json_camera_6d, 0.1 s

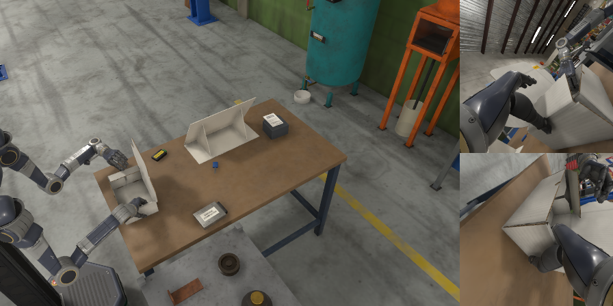R -423 297 1683, 48 45 75, -47 -59 66, 4, tips 16 32 124, 21 51 124, 5 50 125, -13 51 120, -27 49 109. L -547 86 1754, 73 68 7, -29 21 93, 96, tips 14 14 122, 21 -102 125, 4 -106 125, -12 -106 121, -28 -104 102. Base. Camera 2186, -4 -72 -69
{"right": {"position": [-0.423, 0.297, 1.683], "rotation": [-0.741, 0.668, 0.076, -0.465, -0.591, 0.659], "gripper": 0.004, "thumb": [0.016, 0.032, 0.124], "index": [0.021, 0.051, 0.124], "middle": [0.005, 0.050, 0.125], "ring": [-0.013, 0.051, 0.120], "little": [-0.027, 0.049, 0.109]}, "left": {"position": [-0.547, 0.086, 1.754], "rotation": [-0.619, 0.702, -0.352, -0.287, 0.215, 0.934], "gripper": 0.096, "thumb": [0.014, 0.014, 0.122], "index": [0.021, -0.102, 0.125], "middle": [0.004, -0.106, 0.125], "ring": [-0.012, -0.106, 0.121], "little": [-0.028, -0.104, 0.102]}, "base": [0.000, 0.000, 0.000]}

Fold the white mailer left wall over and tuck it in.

{"right": {"position": [-0.423, 0.301, 1.688], "rotation": [-0.745, 0.662, 0.078, -0.461, -0.596, 0.658], "gripper": 0.000, "thumb": [0.019, 0.061, 0.112], "index": [0.021, 0.049, 0.123], "middle": [0.005, 0.040, 0.119], "ring": [-0.012, 0.046, 0.118], "little": [-0.025, 0.046, 0.107]}, "left": {"position": [-0.542, 0.094, 1.751], "rotation": [-0.618, 0.703, -0.353, -0.284, 0.219, 0.933], "gripper": 0.091, "thumb": [0.015, 0.012, 0.123], "index": [0.021, -0.092, 0.125], "middle": [0.004, -0.094, 0.125], "ring": [-0.012, -0.094, 0.121], "little": [-0.028, -0.095, 0.107]}, "base": [0.000, 0.000, 0.000]}
